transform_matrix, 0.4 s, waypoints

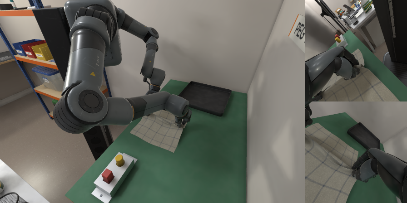R 374 -251 55, -1 0 -100, 69 73 -1, 0, tips 17 38 122, 24 53 125, 6 54 123, -14 43 57. L 224 -112 55, 0 -1 -100, 68 73 -1, 0, tips 17 -41 122, 24 -57 125, 6 -54 124, -14 -43 56. Base. Camera 148 -765 593, 13 81 -58, 98 -19 -4
right matrix: -0.728 0.686 -0.014 0.374 0.686 0.728 -0.002 -0.251 0.009 -0.011 -1.000 0.055; gripper: 0.000; thumb: 0.017 0.038 0.122; index: 0.024 0.053 0.125; middle: 0.006 0.054 0.123; ring: -0.014 0.043 0.057
left matrix: -0.734 0.679 0.004 0.224 0.679 0.734 -0.013 -0.112 -0.012 -0.007 -1.000 0.055; gripper: 0.000; thumb: 0.017 -0.041 0.122; index: 0.024 -0.057 0.125; middle: 0.006 -0.054 0.124; ring: -0.014 -0.043 0.056
base: 0.000 0.000 0.000

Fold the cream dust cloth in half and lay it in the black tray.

right matrix: -0.728 0.685 -0.012 0.414 0.686 0.728 -0.004 -0.244 0.006 -0.011 -1.000 0.108; thumb: 0.019 0.051 0.118; index: 0.023 0.043 0.121; middle: 0.006 0.050 0.121; ring: -0.013 0.042 0.057
left matrix: -0.728 0.686 0.004 0.265 0.686 0.728 -0.013 -0.106 -0.012 -0.007 -1.000 0.108; thumb: 0.019 -0.052 0.117; index: 0.024 -0.048 0.122; middle: 0.006 -0.049 0.121; ring: -0.013 -0.043 0.056
